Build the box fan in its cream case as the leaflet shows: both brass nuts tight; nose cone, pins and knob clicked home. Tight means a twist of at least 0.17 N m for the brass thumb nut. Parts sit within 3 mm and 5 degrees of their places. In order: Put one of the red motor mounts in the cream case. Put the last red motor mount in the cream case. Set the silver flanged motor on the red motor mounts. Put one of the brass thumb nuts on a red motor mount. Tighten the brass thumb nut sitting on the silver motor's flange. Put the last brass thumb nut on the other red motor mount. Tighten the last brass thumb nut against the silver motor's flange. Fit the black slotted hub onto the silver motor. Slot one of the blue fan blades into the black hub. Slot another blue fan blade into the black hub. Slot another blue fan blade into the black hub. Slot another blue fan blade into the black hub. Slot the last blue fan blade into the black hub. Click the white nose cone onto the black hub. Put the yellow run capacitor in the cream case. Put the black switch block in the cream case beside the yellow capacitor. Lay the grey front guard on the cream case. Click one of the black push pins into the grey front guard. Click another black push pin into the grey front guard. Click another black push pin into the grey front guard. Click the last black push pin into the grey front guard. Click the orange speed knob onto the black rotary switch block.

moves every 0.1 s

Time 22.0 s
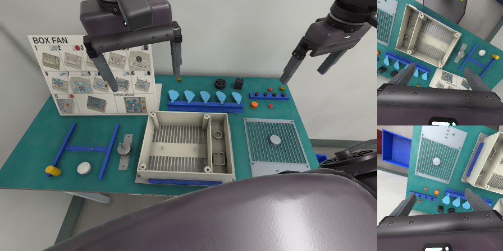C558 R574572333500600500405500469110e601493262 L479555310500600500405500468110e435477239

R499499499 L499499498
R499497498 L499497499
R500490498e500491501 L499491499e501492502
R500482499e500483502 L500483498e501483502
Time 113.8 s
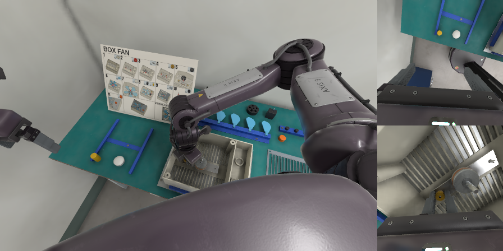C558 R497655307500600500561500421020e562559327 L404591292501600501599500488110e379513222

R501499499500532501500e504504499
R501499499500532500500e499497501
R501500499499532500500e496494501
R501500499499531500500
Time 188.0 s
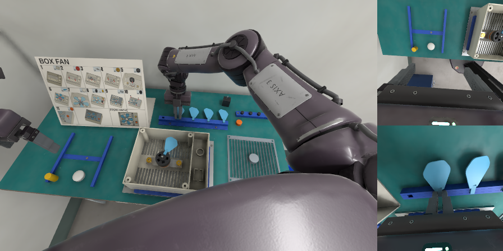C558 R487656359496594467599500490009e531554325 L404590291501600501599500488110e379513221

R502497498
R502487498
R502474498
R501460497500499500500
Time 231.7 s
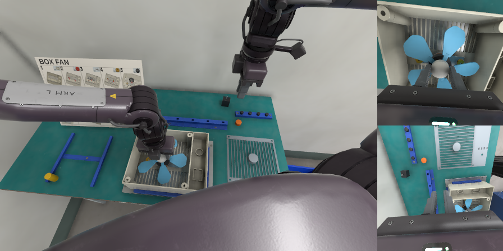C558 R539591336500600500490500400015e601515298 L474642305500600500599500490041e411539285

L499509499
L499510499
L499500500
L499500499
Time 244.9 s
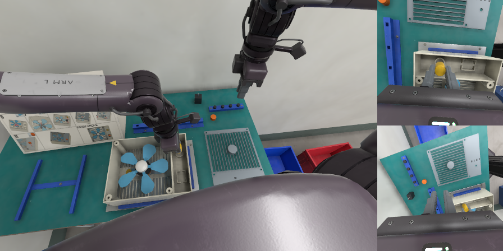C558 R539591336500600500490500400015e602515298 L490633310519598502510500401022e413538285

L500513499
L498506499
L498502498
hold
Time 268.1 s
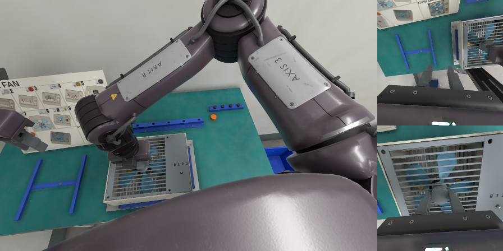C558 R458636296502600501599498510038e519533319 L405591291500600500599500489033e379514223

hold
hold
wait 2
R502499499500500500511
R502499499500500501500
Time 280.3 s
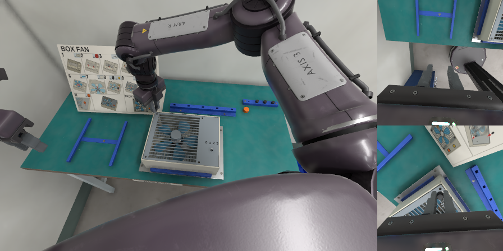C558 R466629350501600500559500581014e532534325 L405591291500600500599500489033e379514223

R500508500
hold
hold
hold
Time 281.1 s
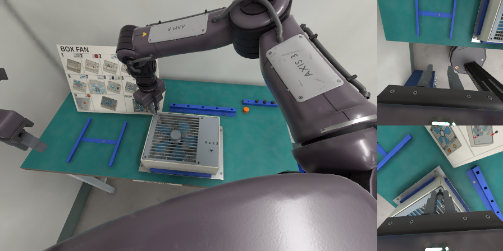C558 R466631350500600500559500581014e531535324 L405591291500600500599500489033e379514222

hold
hold
R502500500
R502502500
R502503499
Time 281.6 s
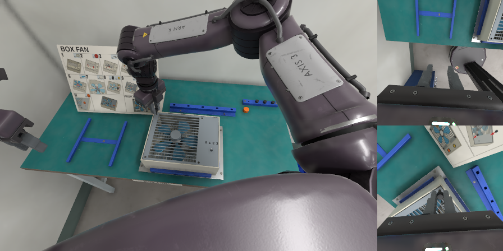C558 R466631351500600500559500581014e531535325 L405591291500600500599500489033e379514222

R501504499
R501505499
R502505499
R502505499
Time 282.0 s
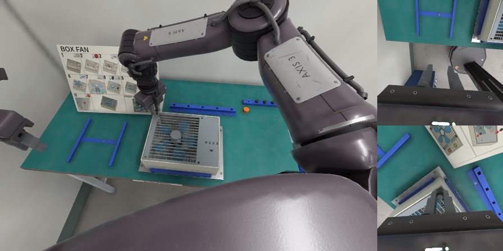C558 R466633351500600500559500581014e531536325 L405591291500600500599500489033e379514222

R502505499
R502506499
R502507499
R502506499
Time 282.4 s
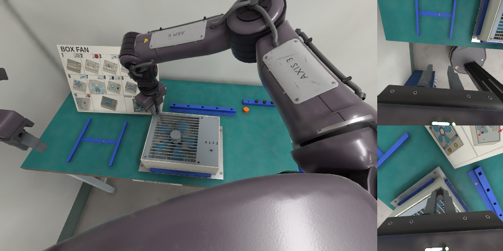C558 R466635351500600500559500581014e530538325 L405591291500600500599500489033e378514223

R502507499
R502508499
R502509499
R502509499
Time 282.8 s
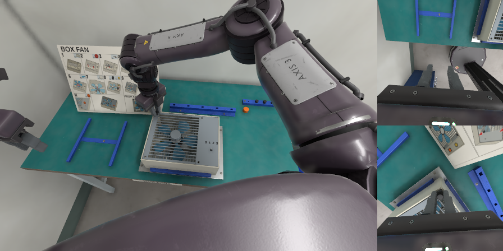C558 R466636351500600500559500581014e530538325 L405591291500600500599500489033e378514223

R502509499
R501500500
R502500499
hold
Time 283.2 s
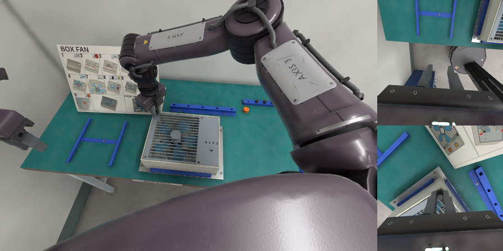C558 R466636351501600499559500581014e530538325 L405591291500600500599500489033e379514223

hold
hold
hold
R502499499
R502498499
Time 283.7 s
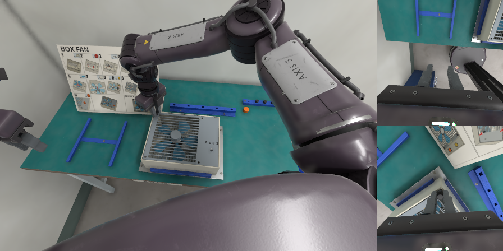C558 R466636351500600500559500581014e530538325 L405591291500600500599500489033e379514222

R502497499
hold
hold
R502498499
R502499499501500500511
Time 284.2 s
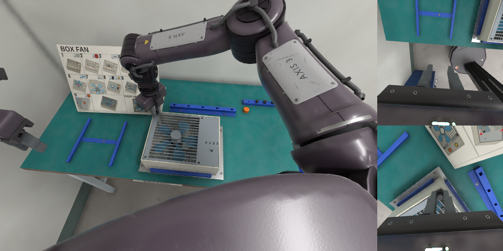C558 R466636350500600500559500581014e531538325 L405591291500600500599500489033e379514222

hold
hold
hold
R501498499
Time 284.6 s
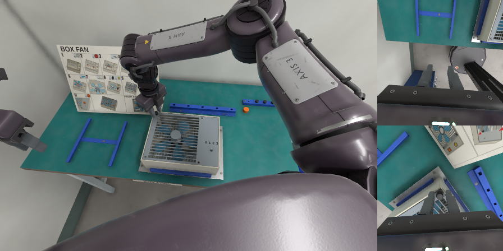C558 R466636351500600500559499581025e530538325 L405591291500600500599500489033e378514222

R504488500
R510478501
R526479506
R542486511
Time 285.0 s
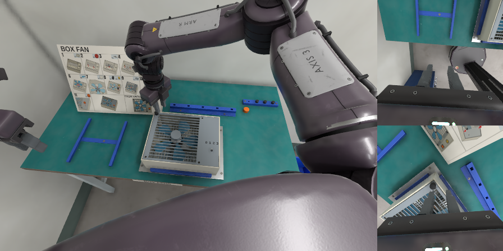C558 R471629352500600501559499581025e537534326 L405591291500600500599500489033e379514222

R550493514
R551498514
R551500513
R551499514
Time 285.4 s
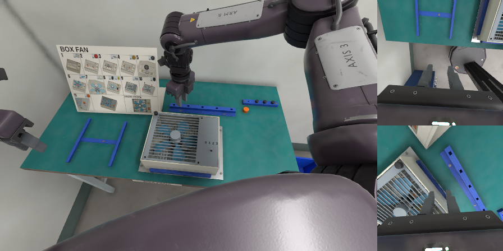C558 R496627359500600501559499581025e555531326 L405591291500600500599500489033e378514222

R551499514e535495495
R551500513
R551499513
R552500514
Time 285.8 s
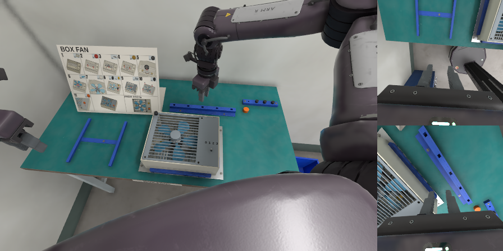C558 R518627366500600501559500581025e571530324 L405591291500600500599500489033e378514222

R551500514500499500500
R550499514
R551499514500500500500
R550499513
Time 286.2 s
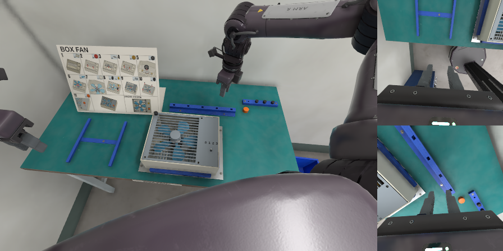C558 R541628372500600500559500581025e584531319 L405591291500600500599500489033e378514222

R551499513e519509492
R551499514e516509493
R551500514e510504495
R549500514
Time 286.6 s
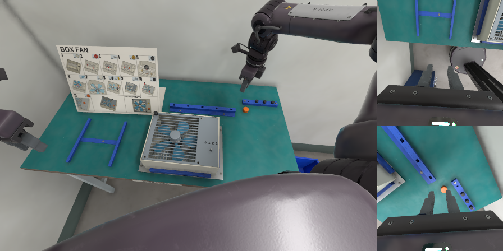C558 R560628378500600500558500581025e592533315 L405591291500600500599500489033e378514222

R549503513e505510499
R547508512
R541518510
R532527509e495521507
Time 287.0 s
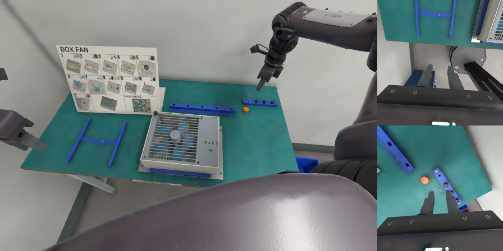C558 R582634384499600500558500581025e594538314 L405591291500600500599500489033e378514222

R521534506e494527508
R512537502e492526508
R504530500
R501521499
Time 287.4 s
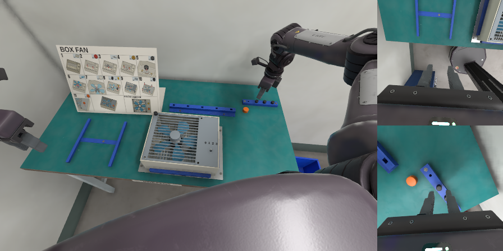C558 R587649386500600500558500581025e592548316 L405591291500600500599501489033e378514222

R500512498
R499505498
R499501499
hold
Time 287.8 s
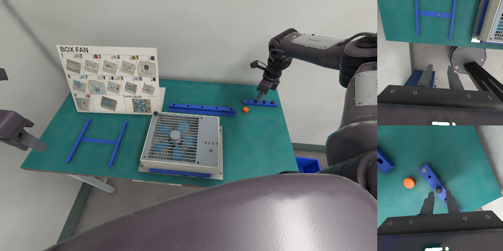C558 R587651386500600500559500581025e591550317 L405591291500600500599500489033e378514222

hold
R500499498
R500500498
R499506498
R498512498
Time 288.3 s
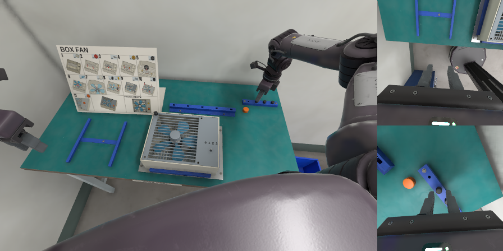C558 R587653386500600500559500581025e591551317 L405591291500600500599500489033e378514222

R498512498
R499509498
R499505499
R500502498
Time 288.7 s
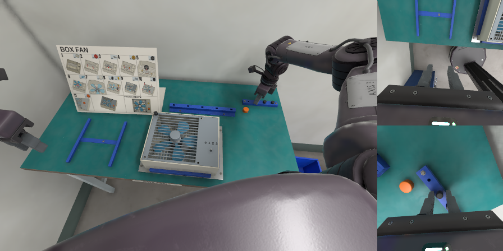C558 R587657386500600500559500581025e589553318 L405591291500600500599500489033e378514222

R500500498
hold
R499499499500500500475
hold
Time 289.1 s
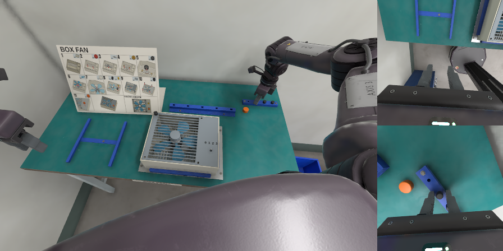C558 R587658386500600500559500581025e589553318 L405591291500600500599500489033e378514222

hold
hold
hold
hold
R500497498
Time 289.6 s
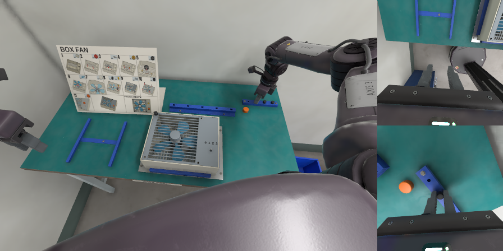C558 R587658386500600500559500581014e589553318 L405591291500600500599500489033e378514222

R500486498
R500472498
R499459498
R497450497
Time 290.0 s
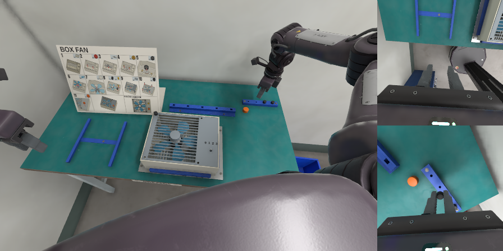C558 R587644385500600501559500581014e593548316 L405591291500600500599500489033e378514222

R491448492
R482452487
R472463480
R462476474
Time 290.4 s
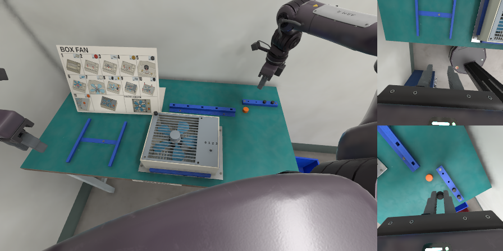C558 R579627381500600501559500581014e599539311 L405591291500600500599500489033e378514222

R457488470
R455495469e501495498
R454499469e496492502
R454499469e493491504
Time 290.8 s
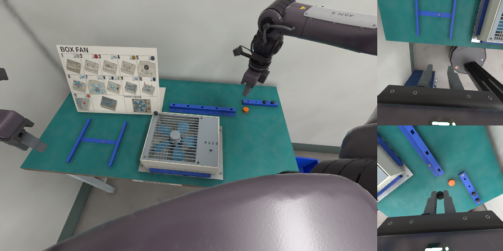C558 R557624366500600501559499581014e601537309 L405591291500600500599500489033e378514222

R455499469e490494507
R455499469e488496509
R454499469
R455500469e480493513
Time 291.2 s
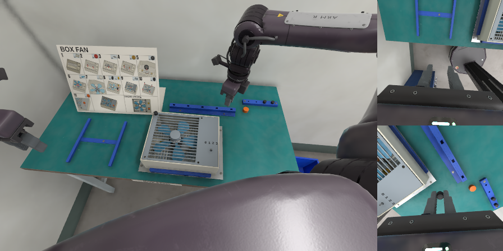C558 R537623353500600501559499581014e596535312 L405591291500600500599500489033e378514223

R455500469e476489514
R456499469e473491515
R455499469e469495516
R455500469e467497516
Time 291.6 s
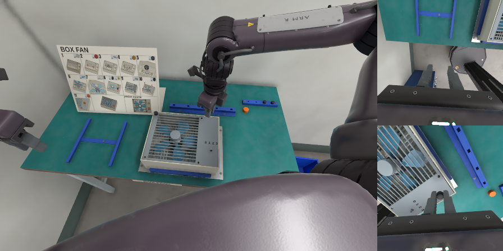C558 R519624341500600500559499581014e585531318 L405591291500600500599500489033e378514223

R455500469e463496515
R455499470e458489512
R456499470e456490510
R456499470e455495508
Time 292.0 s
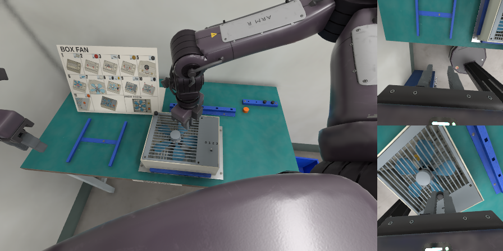C558 R499624328500600500559499581014e568527324 L405591291500600500599500489033e378514222

R456500469
R456499470
R457499470
R457500470
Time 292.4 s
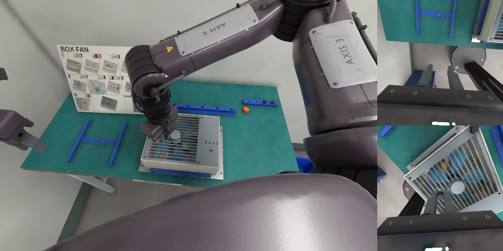C558 R476624313500600500559500581014e547527326 L405591291500600500599500489033e378514223

R457502470
R461504472
R473511481e466508492
R486516490e479509495
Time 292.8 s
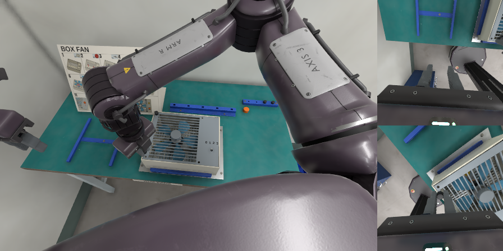C558 R462628303501600500558499581014e528530323 L405591291500600500599500489033e379514223

R496513496e492507499
R501508499
hold
hold
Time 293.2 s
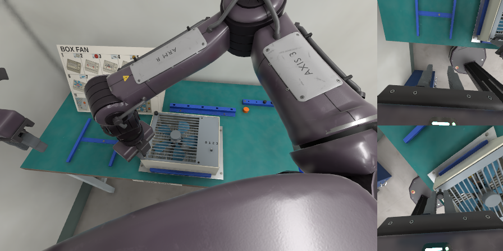C558 R461631303500600500559500581014e526533322 L405591291500600500599500489033e378514223

R501500499
R501500499
hold
hold
R501499500500501500500
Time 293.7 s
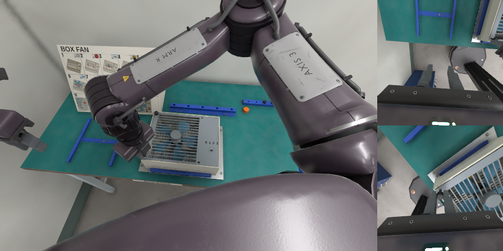C558 R461631303500600500559500581014e526533322 L405591291500600500599500489033e379514223

R501500500
R501502500
R501504500
R501505499
